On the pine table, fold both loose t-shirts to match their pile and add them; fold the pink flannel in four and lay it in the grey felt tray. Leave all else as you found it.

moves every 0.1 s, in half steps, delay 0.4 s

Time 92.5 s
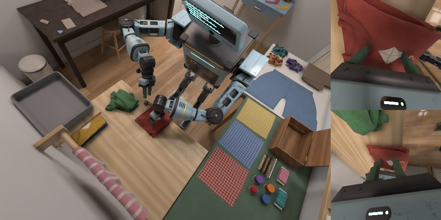C561 R498706384505589455556534575036e459655477 L518734359500600499564501577090e593682344

hold
L504502505
L510502510
L514502515
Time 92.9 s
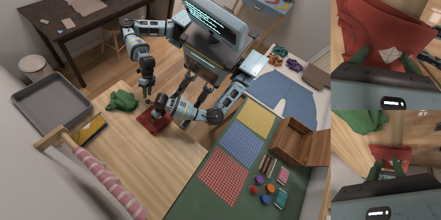C561 R498706384505589456557534575036e459655477 L519734361500600500564500577090e593683344

L514502515
L512502513
L510502510
L505502506
L502500503
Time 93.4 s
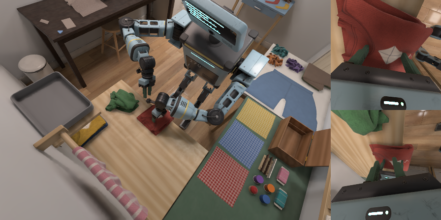C561 R498706384505589455556534575036e459655477 L520734363500600500564500577090e595684343

hold
hold
hold
hold
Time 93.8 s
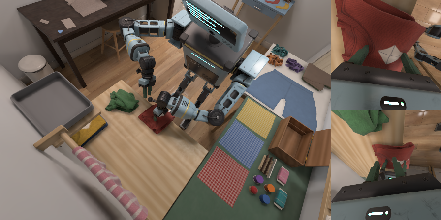C561 R498706384505589455556534575036e459655477 L522734365500600500564500577090e596684343

hold
L500488500
L500474500e497482492
L500462500
L500458500
L500458500
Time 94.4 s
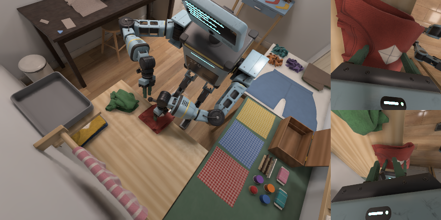C561 R498706384505589456557534575036e459655477 L522734365500600500564500577090e595684343

L500462500500500500497
L510466500500500503500
L521470501499500506500
L540474503498500511500
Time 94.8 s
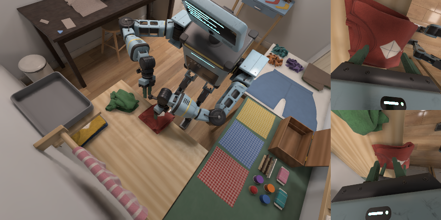C561 R498706384505589455556534575036e459655477 L522725365500600500564500577090e595679341

L554474502498502514497
L567476502498502517500
L571478504497502520500e575522473
L571480504496502518500e573546487
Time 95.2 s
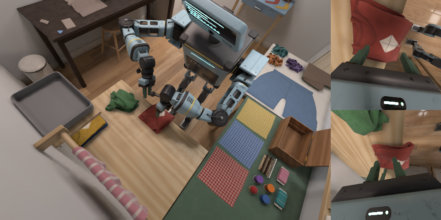C561 R498706384505589455557534575036e459655477 L527718365495600499564504577087e599678338

L565484503498502517496e566554500
L552488503498502514500e554544502
L540490503497502510500e540526503
L521496501e521514501
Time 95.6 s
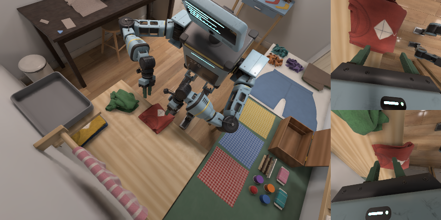C561 R498706384505589455556534575036e459654477 L542713366481598496564515576084e615683332

L506498501501500502500
hold
hold
R500498500
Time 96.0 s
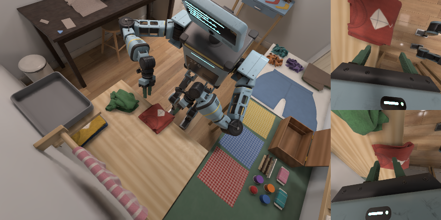C561 R498706384505589455556534575036e459654477 L550711367473596495563521575080e624690333

R500488500e503516500 L499488498e496502508
R499468498498500501500e507524502 L499470498498500501500e496496518
R499454498e511514502 L499454498e495484524
R499444498e513502500 L500446500e494474522
R500448500e513496500 L500448500e496470521
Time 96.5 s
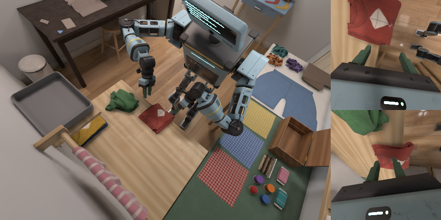C561 R498705384505589456556534575036e459656477 L550711367473596496563521575080e624690333

R500456500e516492501 L501456502e500470520
R500468500e517492502 L501466502e507472522
R501486502e518500504 L501486502500500497500e513480523
R501502502502500499500e514510502 L501500502e508498517
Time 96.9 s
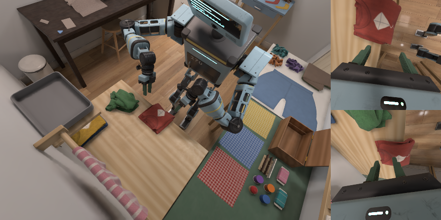C561 R498694383505589455556535575036e462657477 L550700367472596495563522575080e623685338

hold
L502502499
hold
hold
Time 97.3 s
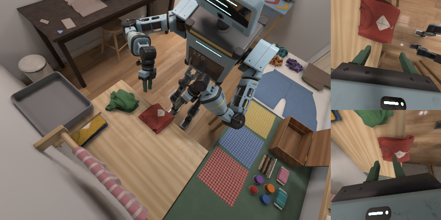C561 R498689384505589455556535575036e465656478 L550694367474596495563521575080e624681342

L500500500
L497502502501502502500
L496504508504506502500
L495508514505510504500
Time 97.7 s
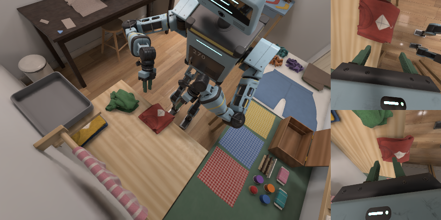C561 R498690384505589456557534575036e465657478 L550695367474596495563521575080e624682342

L492512519506514505500
L488516524509518508500
L486518531512520509500
L483518538514524512500e515512506
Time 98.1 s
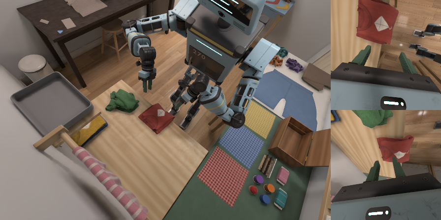C561 R498690384505589456557534575036e465657478 L550696369472596499566520572080e625683343

L481518545515528516500e518514507
L482520546515528519500e522518509
L483520551517530522500e522522513
L482516556519532525500e527522515
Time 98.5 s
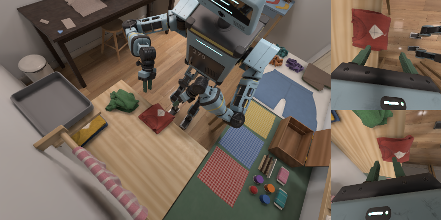C561 R498690384505589456557534575036e465657478 L547699375466594511575519563080e627686345

L481512557519530528500e528524517
L481508557518528534500e529524518
L482506559519526538500e533526520
L482500556519522541500e534524522
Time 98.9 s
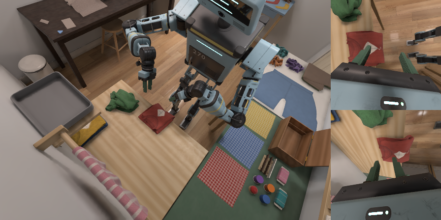C561 R498690384505589456557534575036e465657478 L543704386457585531584525548080e632690347

L483496551517518542500e535524523
L484492545517514545500e537524525
L485490537515508549500e539522525
L486486528512502549500e541522527
